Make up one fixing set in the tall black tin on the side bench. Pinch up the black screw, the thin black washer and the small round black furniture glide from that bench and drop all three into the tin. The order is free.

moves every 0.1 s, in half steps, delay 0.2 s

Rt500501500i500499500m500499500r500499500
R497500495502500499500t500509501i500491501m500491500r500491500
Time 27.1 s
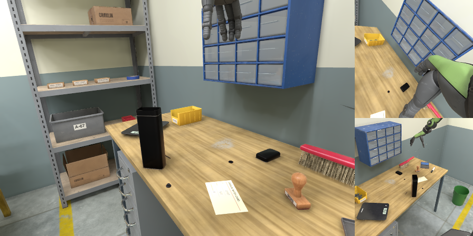C516 R528486382500600500556500583096t515488623i521606624m504606625r487607622e487383322

R493500486504500498500t500511501i500487501m500488500r500488500
R484498468508498494500t500515501i500486501m500488500r500488500
R470496450513496491500t500506500i500495500m500489500r500490500
R461496437519496488500t500505500i500496500m500495500r500495500
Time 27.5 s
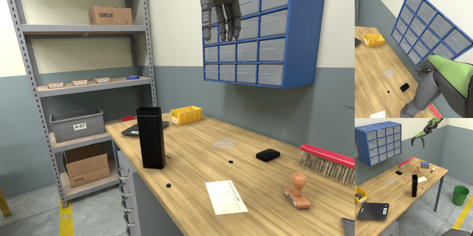C516 R527486380501600502556498583083t515497624i521594625m504597625r488597622e487383320

R457500432521496487500t500501500i500501500m500501500r500496500
R457506437522496487500t500511500i500495500m500499500
R460510451521498487500t500502500i500498500m500498500
R461514463518500487500t500509500i500495500m500496500
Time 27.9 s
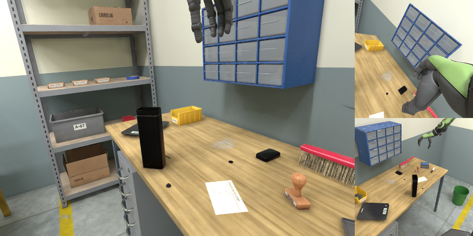C516 R519485368510598516553481583071t515504624i521590626m504591625r488589622e491387295

R464516473518500487500t500497500i500501500m500498500
R464518482515502486500t500497500i500501500
R465522488513502487500
R466524495511504486500
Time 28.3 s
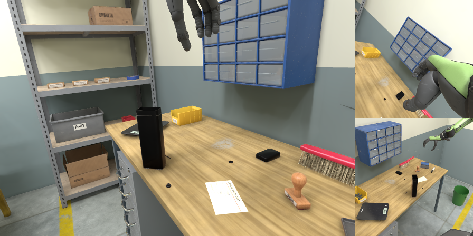C516 R511488361520594529550465579063t515509625i521587626m504588625r488588622e489411266

R468526503511506486500
R467526510507506487500
R468528516505506488500
R469530522502506490500
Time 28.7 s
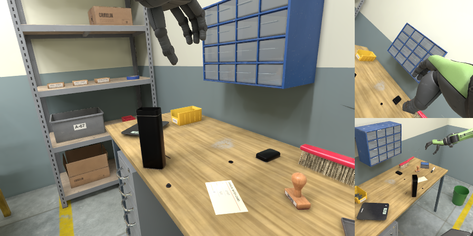C516 R505492361530588536549453574066t515506624i521588626m504588625r488588622e477443253

R467530528498506492500
R468530534495506494500
R469530540493506495500
R466532548488504499500
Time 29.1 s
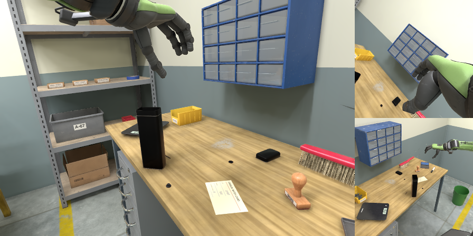C516 R499498365538586535549450571066t515506624i521588626m504588625r488588622e459473256

R465534556485500501500
R462536566479496504500
R460540576475492508500
R461538582473488513500
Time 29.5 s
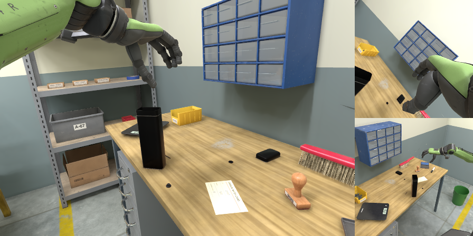C516 R491506378538589524550458576066t515506624i521588626m504588625r488588622e436498282

R461536582472484516500
R463534579472482516500
R466532575473480518500
R470528569477480516500
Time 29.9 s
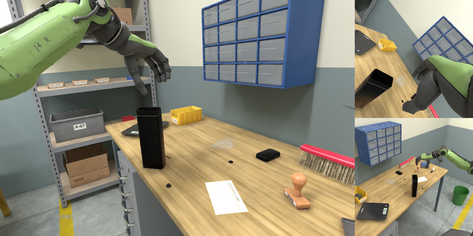C516 R483514394527596509544480587066t515506624i521588626m504588625r488588622e427502310

R474524560480482514500
R481516543485488510500
R487508527490492507500
R491504513496496504500
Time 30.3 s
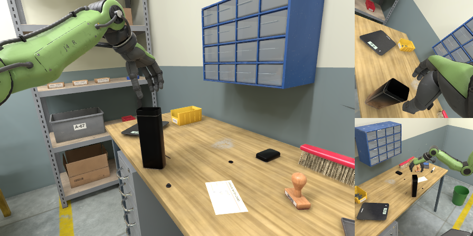C516 R478519405517598498535496594066t515506624i521588626m504588625r488588622e426499325

hold
hold
R500502500
R500512500
R500524500
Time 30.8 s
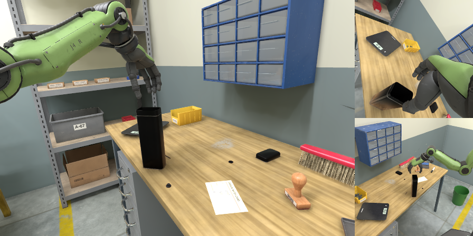C516 R476520408515599495532500595066t515506624i521588626m504588625r488588622e427498330

R497546499
R497562499
R500564500
R500554500
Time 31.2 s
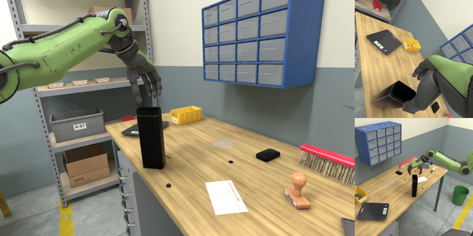C516 R476525408515599495532500595066t515506624i521588626m504588625r488588622e426498328

R500538500
R500524500
R500510500
hold
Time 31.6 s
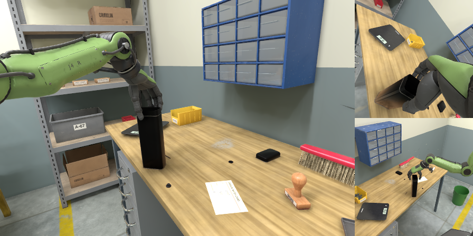C516 R476537408515599495533500595066t515506624i521588626m504588625r488588622e424499326

hold
Rt500504500i500497500m500496500r500496500
Rt500505500i500496500m500495500r500495500
Ri500496500m500495500r500495500
Rt500504500i500496500m500495500r500495500
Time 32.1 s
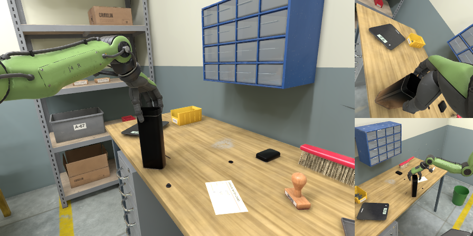C516 R476538408515599495533500595063t515508624i521586626m504586625r488586622e424499326

Rt500504500i500496500m500495500r500495500
Rt500504500i500495500m500495500r500495500
Rt500504500i500495500m500495500r500495500
Rt500504500i500495500m500495500r500495500
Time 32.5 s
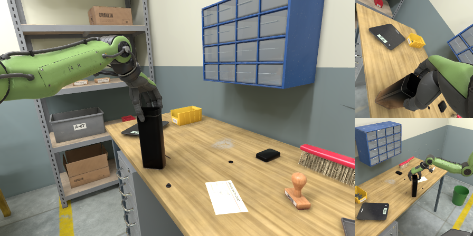C516 R476538408515599495533500595051t515514624i521580626m504579625r488579622e424499326

Rt500504500i500495500m500495500r500495500
Rt500504500i500494500m500495500r500495500
Rt499500500i500494500m500495500r500495500
Rt500499500i500494500m500500499r500499500
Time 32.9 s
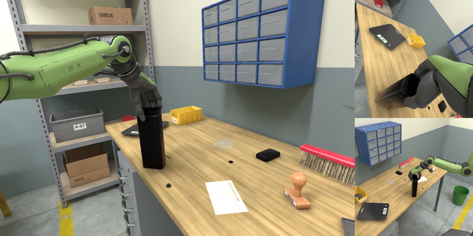C516 R476538408515599495533500595041t515517625i521574626m504573626r488574622e424499326

Ri500494500r500501500
Rt500503500i500499500m500499500r500499500
Rt500509499i500497499m500496500
Rt501515497i500494498m500495499r500498499
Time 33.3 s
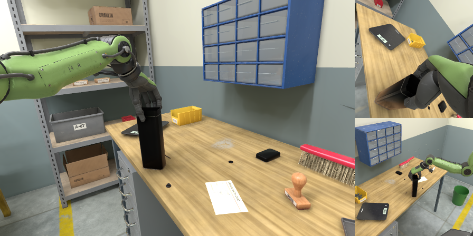C516 R476538408515599495533500595041t515515625i521569626m504573625r488573622e424499326

Rt501517497i500492498m500495499r500497499
Ri500491498
Rm500494499r500498500
hold
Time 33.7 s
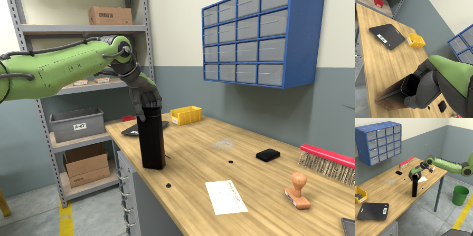C516 R476538408515599495533500595038t516517624i521570626m504570625r487571622e424499326

hold
R501496502
R500490504
R501480511500498500500
R504476521
R507476537500496500500
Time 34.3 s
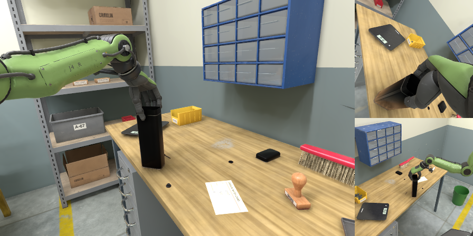C516 R476537408515599495532500595038t516517624i521570626m504570626r487571622e424499326

R508482552500494500500
R509486563500492500500
R510492569500492500500
R510496573500492500500
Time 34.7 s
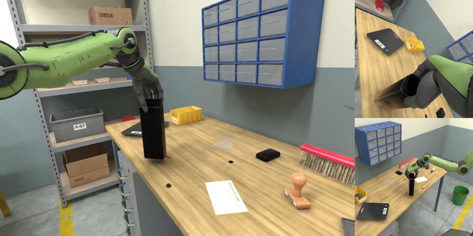C516 R478533417515599495529500596038t516517624i521570626m504570626r487571622e427496333

R512500572502492499500
R511502571502494499500
R509504567500494500500
R507506559
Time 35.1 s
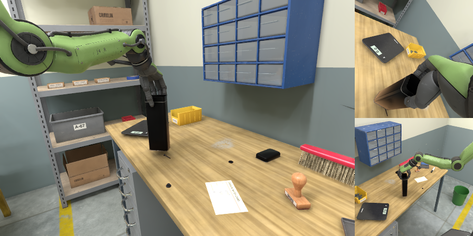C516 R480532432515599496523500597038t516517624i521570626m504570626r487571622e432488346

R506508548502498499500
R504512534502498499500t499516497r500497499
R503514523
R502516513
